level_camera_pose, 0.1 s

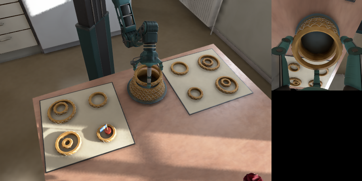R 68 822 781, 1 100 0, 0 0 100, 146, tips 0 -81 153, 70 40 153, -71 41 153. Base. Camera 948, 0 78 63, 100 0 0
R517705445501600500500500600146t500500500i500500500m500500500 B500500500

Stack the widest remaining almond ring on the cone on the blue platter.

R516705445500600500501500600131t499510502i489490503m512486504
